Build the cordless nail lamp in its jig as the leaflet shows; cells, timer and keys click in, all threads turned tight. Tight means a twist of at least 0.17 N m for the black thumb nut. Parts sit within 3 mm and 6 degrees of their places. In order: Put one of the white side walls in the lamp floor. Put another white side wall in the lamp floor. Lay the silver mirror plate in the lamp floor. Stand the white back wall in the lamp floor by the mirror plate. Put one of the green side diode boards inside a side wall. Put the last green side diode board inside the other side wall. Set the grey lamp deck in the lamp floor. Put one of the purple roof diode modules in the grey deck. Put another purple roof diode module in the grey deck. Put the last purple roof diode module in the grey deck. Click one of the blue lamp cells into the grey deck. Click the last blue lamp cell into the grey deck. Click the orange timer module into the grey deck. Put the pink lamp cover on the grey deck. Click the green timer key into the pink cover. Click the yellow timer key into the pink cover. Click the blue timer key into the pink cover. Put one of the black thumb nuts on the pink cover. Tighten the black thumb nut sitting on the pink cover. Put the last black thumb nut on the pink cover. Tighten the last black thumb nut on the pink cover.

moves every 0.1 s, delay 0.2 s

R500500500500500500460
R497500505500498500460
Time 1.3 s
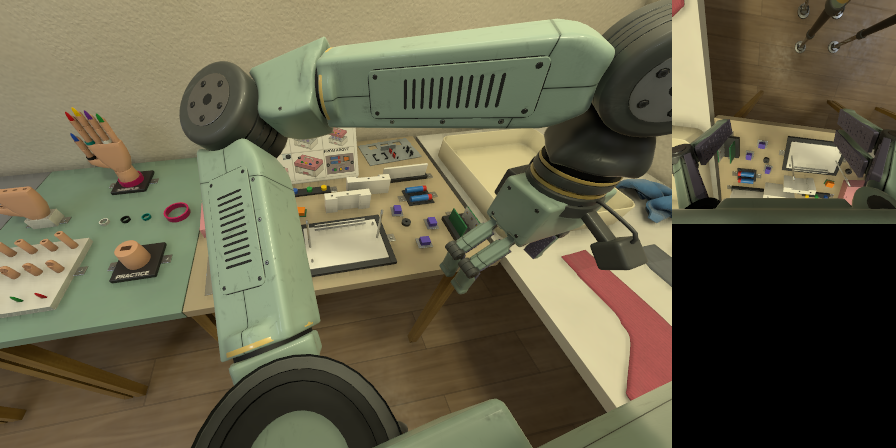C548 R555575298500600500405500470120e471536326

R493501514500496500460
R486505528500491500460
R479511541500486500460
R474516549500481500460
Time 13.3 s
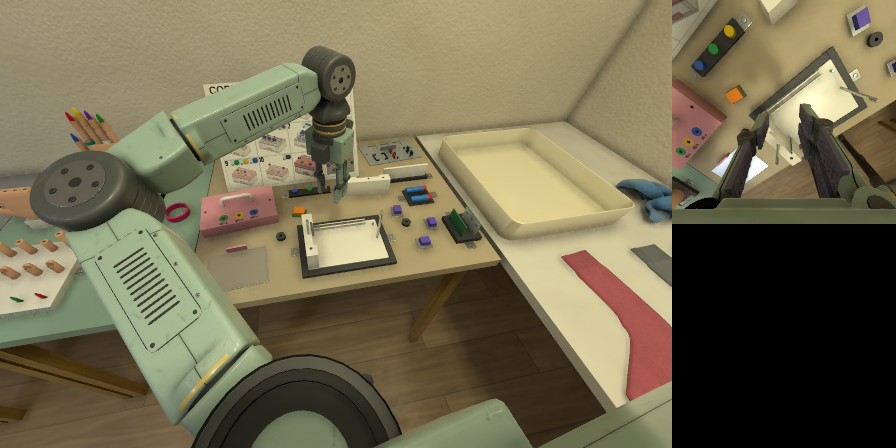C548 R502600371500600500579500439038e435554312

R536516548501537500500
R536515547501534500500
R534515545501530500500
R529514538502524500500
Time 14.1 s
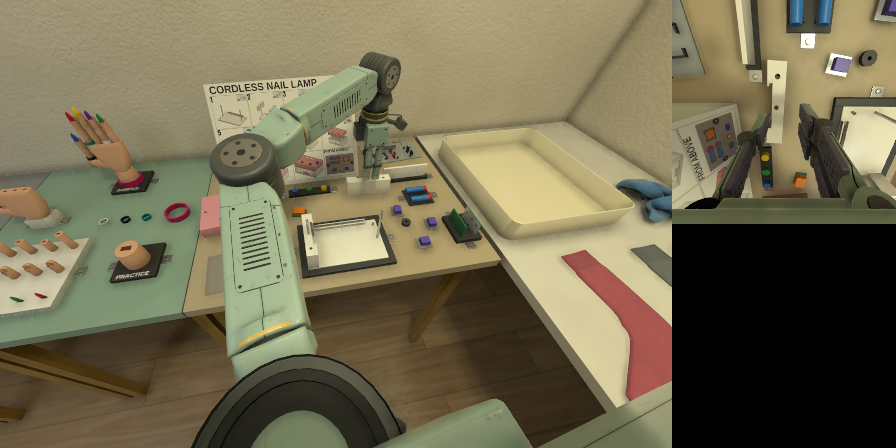C548 R527611403500600499513499401038e470562334

hold
hold
hold
hold
R499509500500501500500
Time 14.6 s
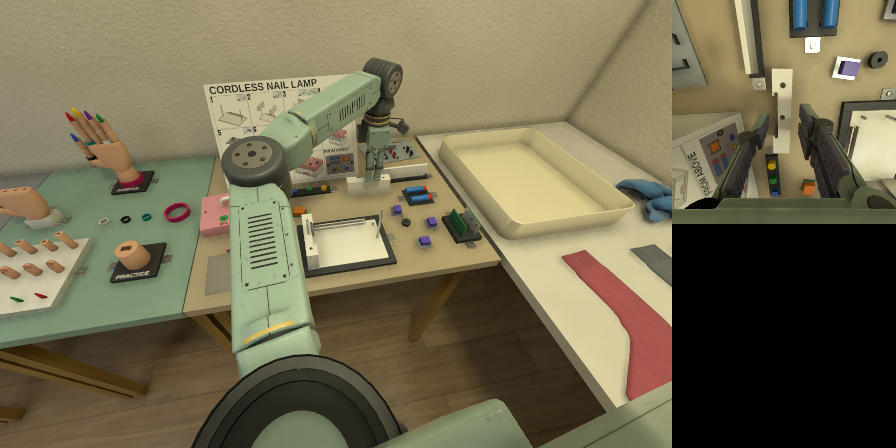C548 R527613404500600500512500401038e470563334

R498518500500502501500
R498526500
R499527500
R500523500
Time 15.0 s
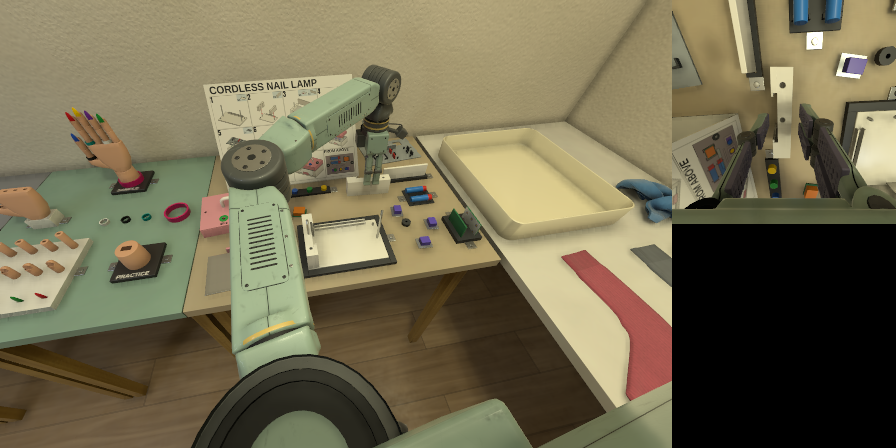C548 R527617404500600500510500401038e470564334

R500516500
R500508500
hold
hold
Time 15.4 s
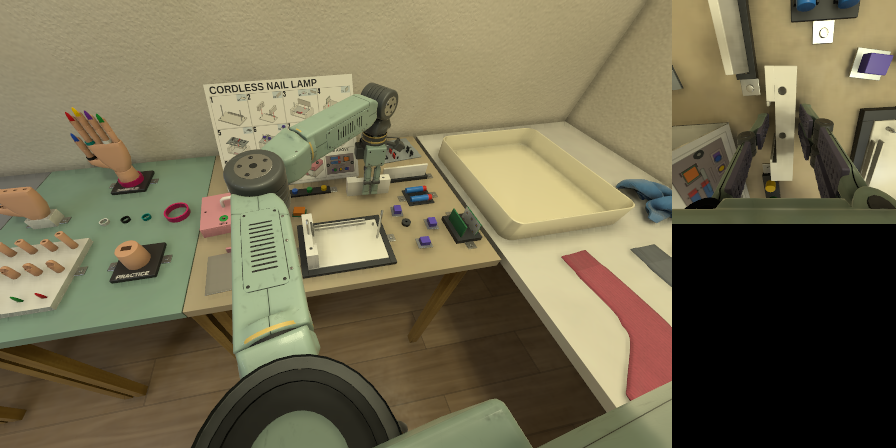C548 R526626404499600500510500401038e469569334

R500500500500500500462
hold
hold
hold
hold
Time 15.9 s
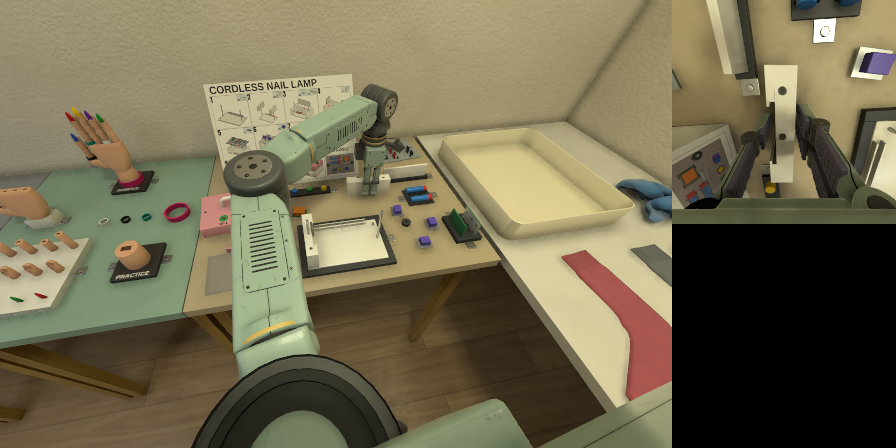C548 R526626404499600500510500401025e469569334

hold
hold
hold
hold
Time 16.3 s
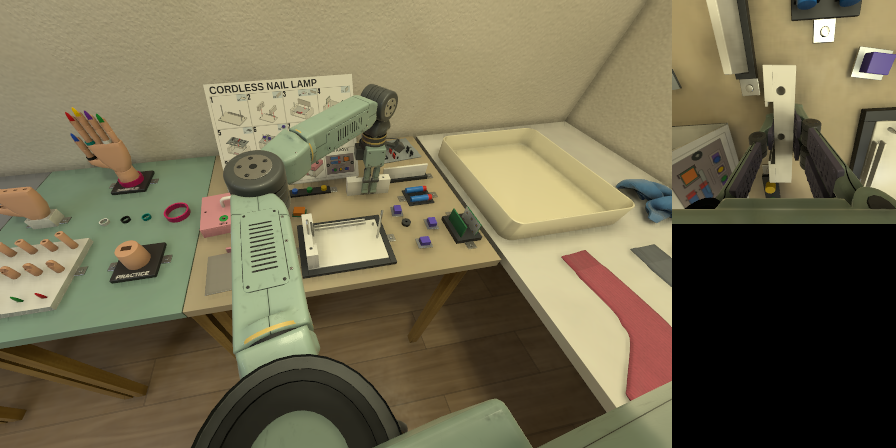C548 R526626404499600500510500401018e469569334

hold
R500489500500497500500
R501477499500492499500
R501460495500481499500
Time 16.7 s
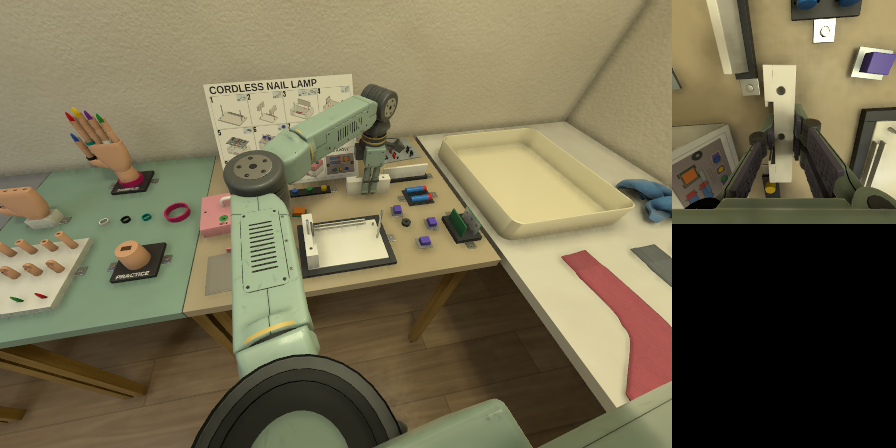C548 R526625404499600500512500401018e469568334

R500450489500470500500
R501448481500463500500
R501456474500461500500
R502466467499460500500
